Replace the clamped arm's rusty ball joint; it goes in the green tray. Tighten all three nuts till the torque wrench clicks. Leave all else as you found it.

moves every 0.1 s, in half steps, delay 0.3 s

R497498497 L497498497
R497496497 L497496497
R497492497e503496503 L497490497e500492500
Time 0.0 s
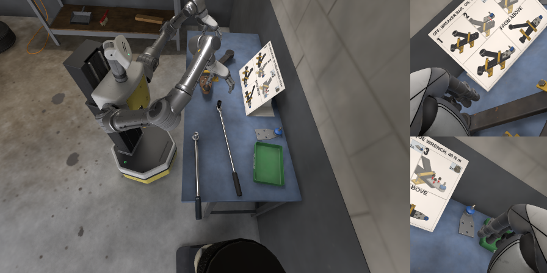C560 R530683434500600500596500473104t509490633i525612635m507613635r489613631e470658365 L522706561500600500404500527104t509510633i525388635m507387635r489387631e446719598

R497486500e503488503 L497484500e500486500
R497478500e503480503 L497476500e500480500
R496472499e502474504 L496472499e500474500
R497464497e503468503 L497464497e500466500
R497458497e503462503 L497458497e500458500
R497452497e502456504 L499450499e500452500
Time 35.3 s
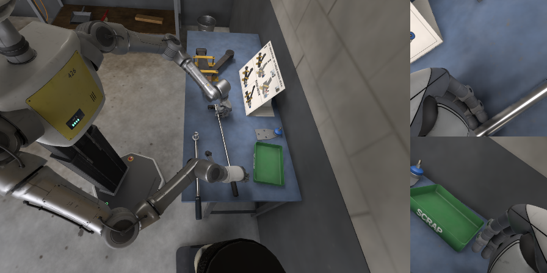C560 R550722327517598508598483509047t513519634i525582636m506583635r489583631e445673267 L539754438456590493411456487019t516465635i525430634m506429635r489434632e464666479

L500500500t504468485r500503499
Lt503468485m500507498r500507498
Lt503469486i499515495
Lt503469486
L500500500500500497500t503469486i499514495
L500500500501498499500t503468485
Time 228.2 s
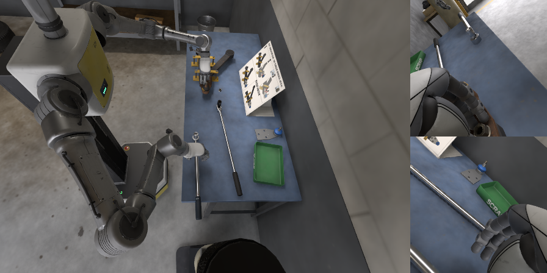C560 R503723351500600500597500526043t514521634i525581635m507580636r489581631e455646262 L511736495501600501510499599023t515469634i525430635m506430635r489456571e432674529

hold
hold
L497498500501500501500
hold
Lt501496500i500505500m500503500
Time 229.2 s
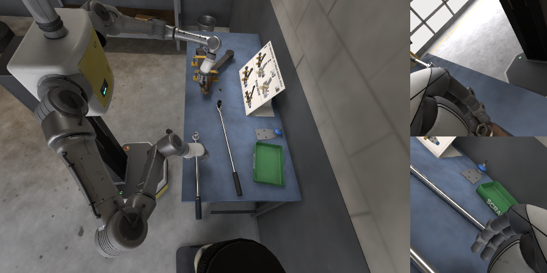C560 R503723351500600500597500526043t514521634i525581635m507580636r489581631e455646262 L512735495500600500541500591015t516465634i526434636m506434635r489456571e441672525

L497498500500458500500t501487495i498508496m500504497r500500497
L497498500500422500500t501488496i499508497r500500497
L496498502499394499500t501486495i498510497m500504498r500500497
L494498500500382497500t501480493i498512496m500506498r500500497
L494498500500380497500t502478491i497514495m500508497r500500497e393542512
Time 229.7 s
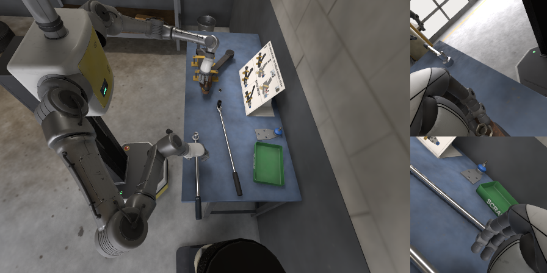C560 R504723351500600500597500526043t514521634i525581635m507580636r489581631e455646262 L512735495499600501511499599010t516463633i526436635m507437633r489456569e433674529

L496498499500382497500t502477491r500500497
L496498496500382497500t501478492i497515495r500499497e415574462
L497498494500382497500t501480492i497514495m499507497r500499497
L497498494500382497500t501481492m499506497r500499497e457608397
L498498496500382497500t501482494i498512496m499505498
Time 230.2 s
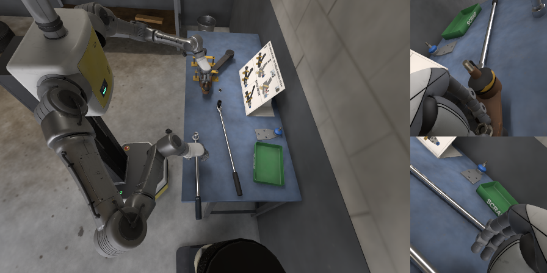C560 R503723351500600500597500526043t514521634i525581635m507580636r489581631e455646262 L511735496498600501421498561008t517462633i526436635m507438634r489456564e408685530

L498498496501380499500t501484494i498511496m500503498r500499498
L500498494503380500500t500484495m500503499
L501498496503380500500t500485495i498509497m500502499r500499499
L501498496503382500500t500485495
L501498496504382501500t500485495e588516380
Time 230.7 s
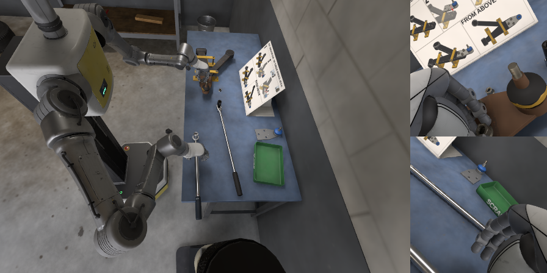C560 R503723351500600500597500526043t514521634i525581635m507580636r489581631e455646262 L511735495500600498408499462009t516463634i526436635m506439633r489454561e404709500

L503498497503382503500t500485495i498508497
L503498497503380503500t500485495m500501499
L504496498503380503500t500485495m500501500
L504494501501380501500t500484495e618452386
L504494504501382501500t500483494i498509497m500502499e628428365
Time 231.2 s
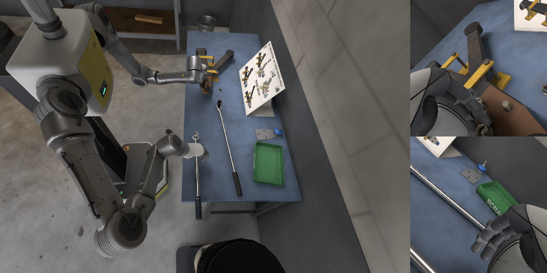C560 R503723351500600500597500526043t514521634i525581635m507580636r489581631e455646262 L511735495501600499487499401009t516463634i526437635m506439633r489454560e424713470

L501498499503408503500t501481494i498507498e606428388
L500500494503452503500t501481494
Lt500484494m500505498
Lt500486495i498509497
Lt499486495
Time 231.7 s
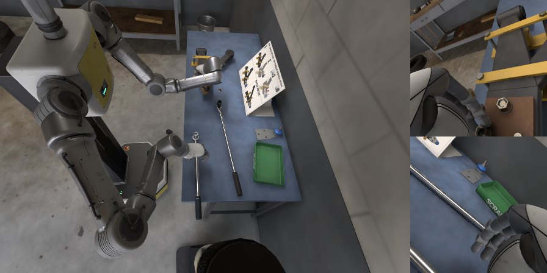C560 R504723351500600501597500526043t514521634i525581635m507580636r489581631e455647262 L512735495501600500565499424009t517462634i526436636m506436634r489454560e448700445

Lt500493498i499504499m500502500
L499500499499502501500t500499500i500499500m500499500
L497500500499508501500t500501500
L497500500500516500500m500499500e486512515
L497498503501542499500t500501500i499500500m500499500e459532538
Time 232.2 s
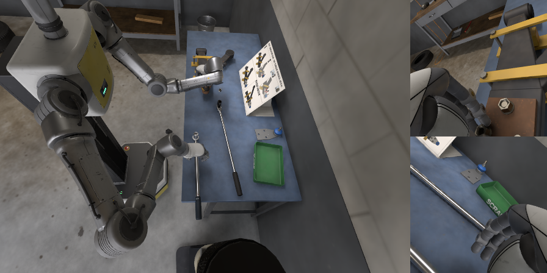C560 R503723351500600500597500526043t514521634i525581635m507580636r489581631e455646262 L512735495500600500565500424011t516463634i526435636m506436634r489454560e448700445

L496498504499578499500t500501500i500499500m500498500e422554577
L496500504499606499500t499504500i500496500m500495500e398560591
L494502500497618500500m500495500
L494500500497620500500t500503500m500498500e399536578
L497498503499618499500r500501502e402520613
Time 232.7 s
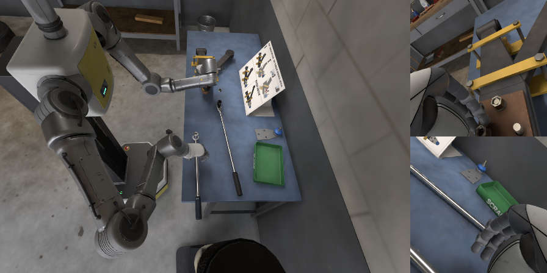C560 R503723351500600501597500526043t514521634i525581635m507580636r489581631e455646262 L512735495500600501520501402016t516465634i526433636m506433634r489454560e434710457

L497498503500618497500t500501500r500501505e407504637
L497498503499620499500t500501500m501500500r500501506
L496498504496620499500t500501500m501499501r500501506
L497496506496618499500r500501505e445454637
L499496504496618499500r500501505
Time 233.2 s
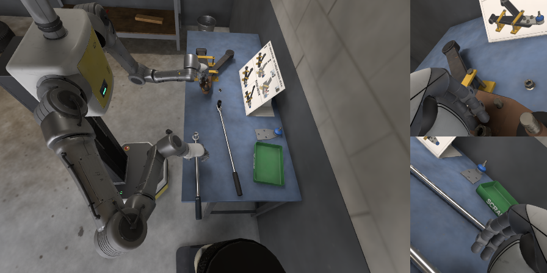C560 R503723351500600501597500526043t514521634i525581635m507580636r489581631e455646262 L511735494499600502425500434022t516468634i526430636m506431634r489455565e410714485

L499494504496618499500
L499494504494618497500
L500494506494618497500e536394614
L502494504496618499500
L502494504496618499500i500499499e584416551
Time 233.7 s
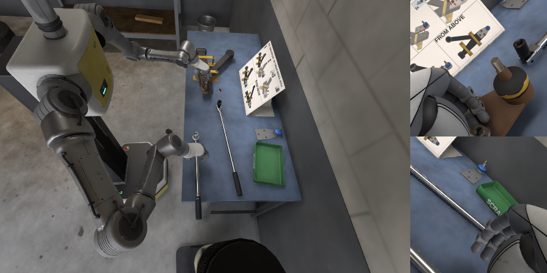C560 R503723351500600500597500526043t514521634i525581635m507580636r489581631e455646262 L511735495499600502405498532023t515469634i526430636m507430635r489456571e403696520

L503494503496618502500
L503492500496618502500
L503492500497618500500
L503492500497618500500
L501492499499594501500
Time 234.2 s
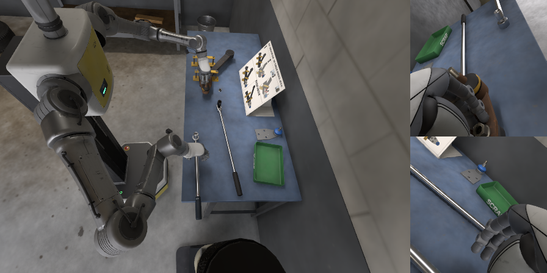C560 R503723351500600500597500526043t514521634i525581635m507580636r489581631e455646262 L511736495500600501480499598023t515469634i526429635m507430635r489456571e424677531

L501490499500550503500
hold
hold
hold
hold
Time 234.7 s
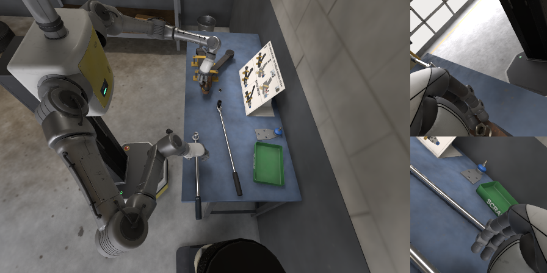C560 R503723351500600500597500526043t514521634i525581635m507580636r489581631e455646262 L512735495500600500542500591023t515469634i526429635m507430635r489456571e440671526

Lt500499500m500502500
L499498499500498500500t501496500i500504500m500505500
L499498499500496500500i500507500
L497498500500494500500i500503500m500505500
L497498500500488500500t500497500i500504500m500504500
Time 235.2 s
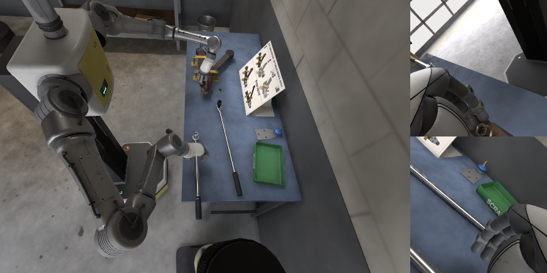C560 R503723351500600500597500526043t514521634i525581635m507580636r489581631e455646262 L512735495500600500541500591021t516468634i526430635m507432635r489456571e441671525

L497498500499476499500i500499500
L497498500500440497500t500497501m500501500
L496500502501406499500t500496499i499502500m500503499
L494500503500386500500t501486495i498508498m499507497r500500497
L494498500499382499500t502478490i498512496m499511494e393540515
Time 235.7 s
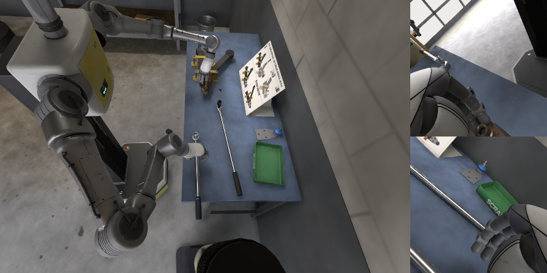C560 R504723351500600500597500526043t514521634i525581635m507580636r489581631e455646262 L512735495500600500520500598013t516464634i526433635m507437635r489456571e435673528

L496498499500382497500t502481493i499509497m499510495r500500497
L496498496500382497500t501483494i499510497m500510496r500500497e407566476
L496496496500382497500t501482494i498510497r500500497
L496496493500382497500t501482494r500500497e442602413
L496496493501382496500t501483494m499507497r500499497e470608383
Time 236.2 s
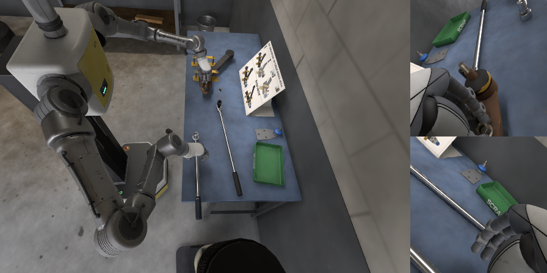C560 R503723351500600500597500526043t514521634i525581635m507580636r489581631e455646262 L511735496498600501427498569008t517462633i526435635m506439634r489456568e410683531

L498498493503380497500t501485495i498508497m499506497r500499497
L498498493501380499500t501486496m499505498r500499497
L500496494503380500500t500487496i499507498m500504498r500499497
L501496496503382500500t500488496
L503498494503382500500t500488496i499506498r500499498e583524374
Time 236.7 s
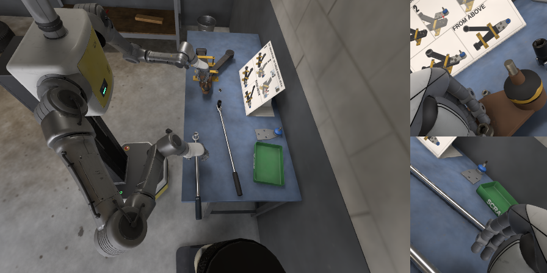C560 R503723351500600500597500526043t514521634i525581635m507580636r489581631e455646262 L511735495500600499404499472009t516462634i525435635m506440635r489455563e403708503

L503498494501382501500t500488496i499505498m500503499
L503496494503382503500t500489496m500502499
L504496496503382503500t500489497i500504499e609476408
L506496500501380501500t500487496e616460400
L506494503501380501500t500485495i499506498m500504498e625440370
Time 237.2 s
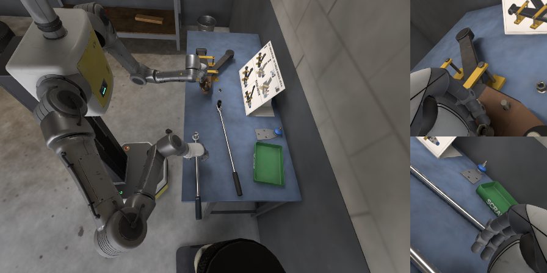C560 R503723351500600500597500526043t514521634i525581635m507580636r489581631e455646262 L511735495501600499476499403009t516464634i525436635m506440635r489454560e421714472

L503496500503388503500t501483495i499504499e626422366
L503500494503430503500t500485495i499502499e585438415
L501500496503472503500t500486496
Lt500488496i499506498
Lt499489497
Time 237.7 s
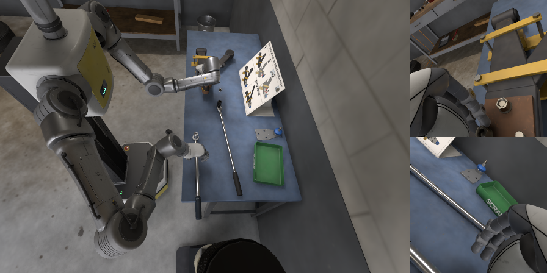C560 R504723351500600501597500526043t514521634i525581635m507580636r489581631e455646262 L511734495501600499563499423010t516463634i526436635m507438635r489454560e447701445

Lt500491497i499505498m500505498
L500498500500502500500t500496499i500501500m500501500
L500498500500504500500t500500499i500499500m500499500
L500498500499512499500t500501500i500499500e492508512
L499498501499526499500i500499500m500499500e477520525
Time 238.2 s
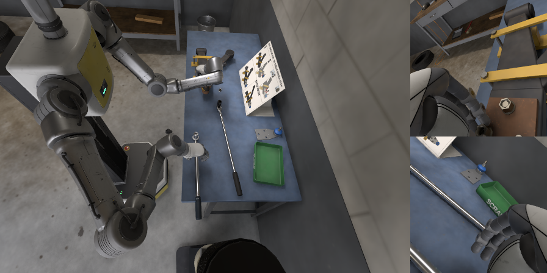C560 R503723351500600500597500526043t514521634i525581635m507580636r489581631e455646262 L511734494500600500565501424010t516463634i526435635m507438635r489454560e448700444

L499498504500560500500t500501500e441546557
L499500504500594500500t500503500i499497500m500497500e408560586
L496502502500614500500t499505500i499495500m500494499r500501503
L496500502497620500500i500497500m500493499r500503506e395544580
L496498502497620500500m500495500r500503507e399530592
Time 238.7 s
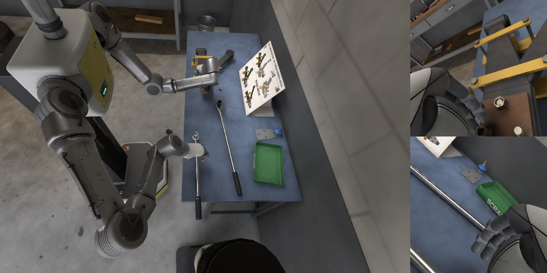C560 R503723351500600501597500526043t514521634i525581635m507580636r489581631e455647262 L512734495500600501531501405015t516465634i526433635m507435636r489454560e437708455

L496498502499620499500m500499500r500502507e401514626
L496500502499620499500r500500505e408496636
L494500503496618499500m500501500r500499504
L496498504496618499500e436464635
L497496503497618497500r500500501
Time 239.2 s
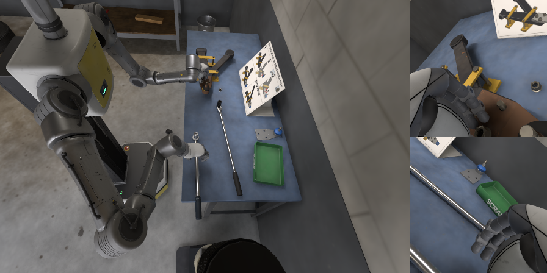C560 R503723351500600501597500526043t514521634i525581635m507580636r489581631e455646262 L511735495499600502432500426023t515469634i526430635m507429635r489457569e412714482

L497496503497620497500
L497496503496620499500
L499496504494618500500e524396624
L500494506494616500500
L502494504496618499500e573408569
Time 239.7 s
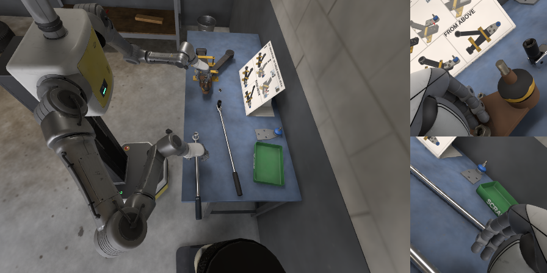C560 R503723351500600500597500526043t514521634i525581635m507580636r489581631e455646262 L511735495499600502402499522023t515469634i526430635m507429635r489457571e403699516

L502494504496618499500
L503492500496618502500
L503490500496618502500
L501492499499618501500
L501494499499612501500
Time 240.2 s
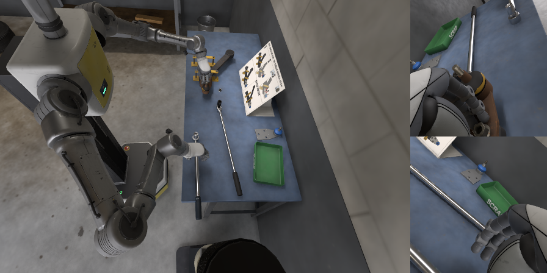C560 R503723351500600500597500526043t514521634i525581635m507580636r489581631e455646262 L511735495500600501469499595023t515469634i526430635m507429635r489457571e421678532

L501494499499574501500
hold
hold
hold
hold
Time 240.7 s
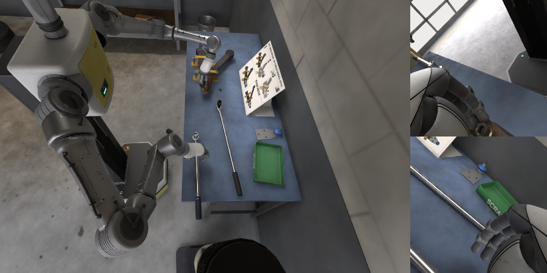C560 R504723351500600500597500526043t514521634i525581635m507580636r489581631e455646262 L512735495501600500541500591023t515469634i526430635m507429635r489457571e440672526

L499498499
Lt500498500i500503500m500503500
Lt501496500i500505500m500504500
L497498500500498500500i500505500m500504500
L497498500500496500500t501497500i500505500m500504500
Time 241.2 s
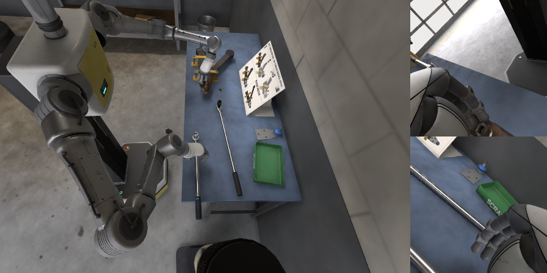C560 R503723351500600500597500526043t514521634i525581635m507580636r489581631e455646262 L512735495500600500541500591022t515469634i526430635m507430635r489457571e441671525

L497498500500492500500t500497500m500504500
L497498500500484500500i499500500
L497498500500458500500t500499500m500502500
L497498500500422500500t501491497i499507498m500504498r500500499
L496498502500394500500t502481493i498513496m500508496r500500497e403534527
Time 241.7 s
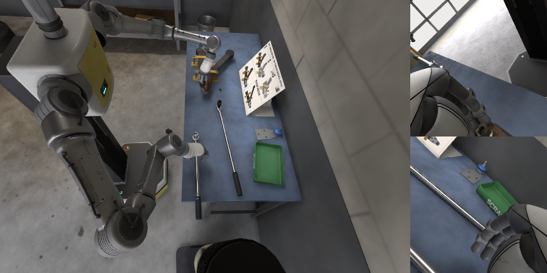C560 R503723351500600500597500526043t514521634i525581635m507580636r489581631e455646262 L512735495500600500535500594013t516465634i526435636m507436635r489457571e439672526

L494498503500382497500t502476491i498515495m499510495
L494498500500380497500t502479492i497513495r500500497
L496498499500382497500t501481493r500500497e403554489
L497498497500382497500t501483494m500507497r500500497
L498498496500382497500t501483494m501505498r500500497e434594427
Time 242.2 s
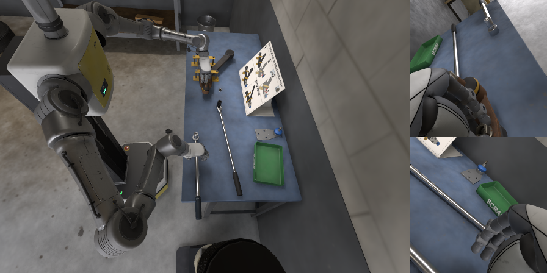C560 R503723351500600500597500526043t514521634i525581635m507580636r489581631e455646262 L511735495499600501451499587007t517461633i526436636m506439634r489457568e416679532

L498498496500382497500t501484495i498511497m501504499r500499497
L498498496501382499500t500485495m501503499r500499497
L498498496501382499500t500487496i498510497m500503499r500499497
L500498497501380499500t500488496i498509497m500502499r500499498
L500498497503380500500t500490497i498507497m500501499
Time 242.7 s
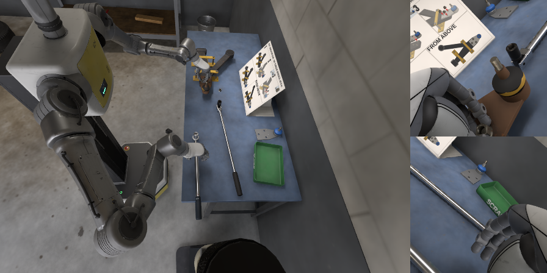C560 R503723351500600500597500526043t514521634i525581635m507580636r489581631e455646262 L511734495499600499400499503008t516462634i527437636m506439634r489456563e402701514

L500498497501380501500t499492498r500498499
L501498496501382501500t499492498i498506498m500499500
L503498497503382503500t499492497e599498390
L501498499503382503500t500490497i498506498m500502500
L500496500503380503500t500490497
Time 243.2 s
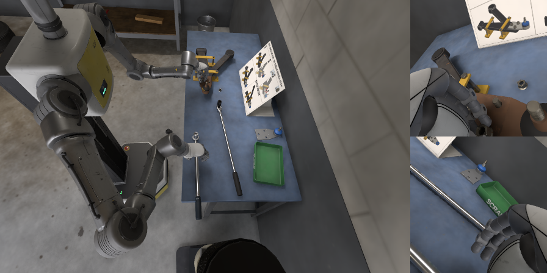C560 R503723351500600500597500526043t514521634i525581635m507580636r489581631e455646262 L511734495501600498448499415009t516463634i527438635m506439634r489454561e414714480

L501494501501380501500t500488496i498506498e618452383
L503496503501380501500t500488496e629430363
L501498496503408503500t500487497i499504499e607428389
L500500494503454503500t500487497
L499500499501486501500t499490497i499506498m500505498
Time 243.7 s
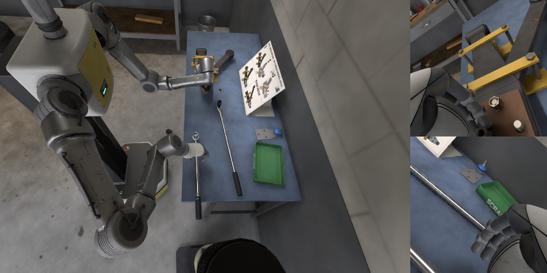C560 R503723351500600500597500526043t514521634i525581635m507580636r489581631e455646262 L511734495501600499548498412010t516465634i526440635m506438635r489453560e441705451

Lt499492497m501505498
Lt499494498i498505499m501504499
Lt499496499i499502499m500501499
L499498499500502500500t500499500i500499500m499500500
L499500499500508500500t500500501m499499500
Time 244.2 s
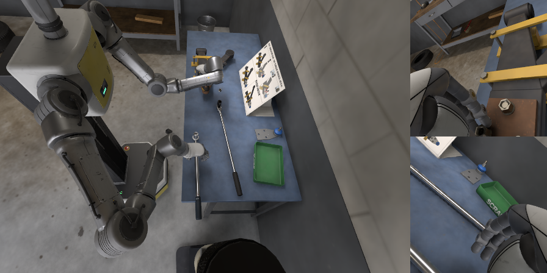C560 R503723351500600500597500526043t514521634i525581635m507580636r489581631e455646262 L511734495500600500565500424009t516463634i526438636m507437635r489453560e448700445

L497500500500516500500t500501500e486510512
L497498503500540500500i499500500m500499500e462530538
L496498504500574500500t500502500i499499500m500499500e426552576
L496500502500600500500t499505500i500495500m500495500e405558586
L494502500497610500500t499506500i500493499m501494499r500502505
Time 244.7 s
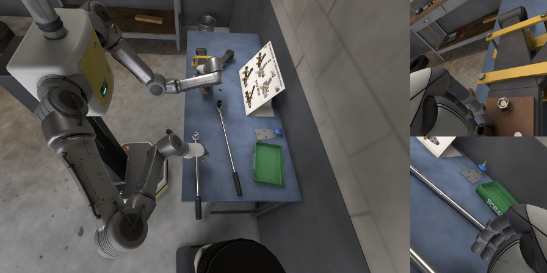C560 R503723351500600501597500526043t514521634i525581635m507580636r489581631e455646262 L512734494500600500554500416012t516464634i527436636m506435636r489453560e444703447

L496500502497612500500m501496500r500503507
L497498503499610499500t500502500i499498500r500503507e408526592
L497498503500610497500r500501506e409512626
L496498504499612499500
L496498504496612499500r500500503e427482624
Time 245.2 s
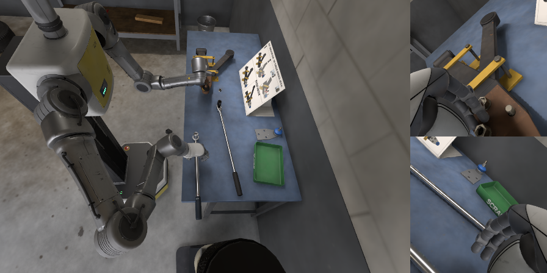C560 R503723351500600501597500526043t514521634i525581635m507580636r489581631e455646262 L511734494499600501465500406025t515470634i526429635m507429636r489456567e420714468

L497496503496612499500
L497496503497610497500
L499496504497610497500
L499496504496610499500
L500494506496610499500
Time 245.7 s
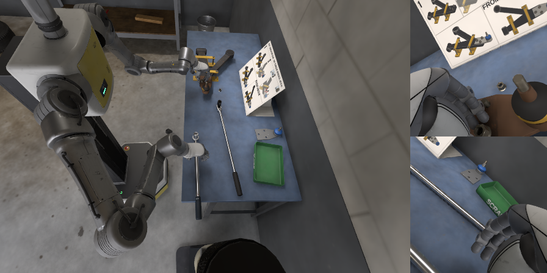C560 R503723351500600500597500526043t514521634i525581635m507580636r489581631e455646262 L511735495499600502403499477024t515470634i525430636m507429636r489457571e404709500

L500494506496610499500e537400606
L502492504496610499500
L503492503494610500500e579422550
L503492503496610502500e594440520
L503492500497610500500e605454497
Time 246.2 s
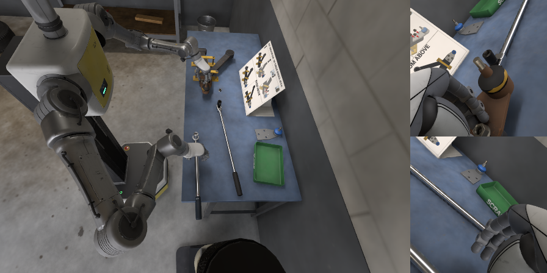C560 R503723351500600500597500526043t514521634i525581635m507580636r489581631e455646262 L511735495500600502426498568024t515470634i525430636m507429636r489457571e409687528

L503492500497610500500
L501492499497588500500
L501492499499546501500
hold
hold
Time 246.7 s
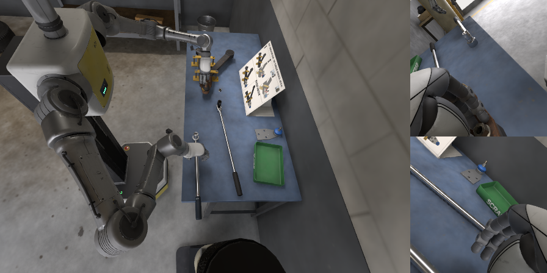C560 R504723351500600500597500526043t514521634i525581635m507580636r489581631e455646262 L511735495501600500509500600024t515470634i525430636m507429636r489457571e431675529

hold
hold
Lt500498500i500503500m500503500
L500498500500498500500t501495500i500506500m500506500
Lt501495500i500506500
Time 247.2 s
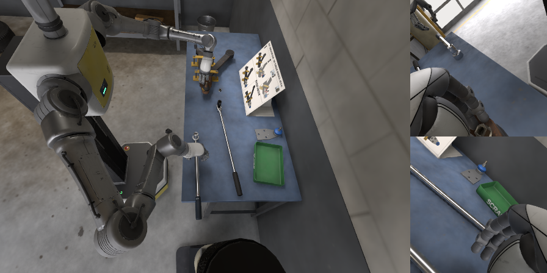C560 R503723351500600500597500526043t514521634i525581635m507580636r489581631e455646262 L511734495500600500515500599024t515470634i525430636m507429636r489457571e433674528

L497498500500496500500t501495500i500505499m500506499
L497498500500488500500t501496500i500502499
L497498500500474500500t500496499i500504499m500503499
L497498500500442500500t501491497i499507498m500504498r500500497
L496498502500412500500t501488495i498509497m500505497
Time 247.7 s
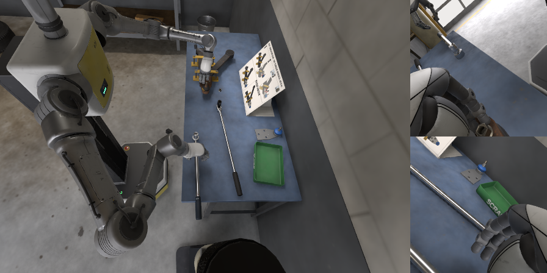C560 R503723351500600500597500526043t514521634i525581635m507580636r489581631e455646262 L512734495500600500511500599012t516464634i526435636m507437635r489457571e432675528

L494498500500394497500t501487495r500500497
L494498500500390497500t501486496i498510497m499506498r500500497e405548496
L494496497500390497500t501483495i498511497m499507498r500500497
L496496496500390497500t502481494i498513496m499508497r500500497e430580445
L497498494500390497500t501482494m500507497r500499497
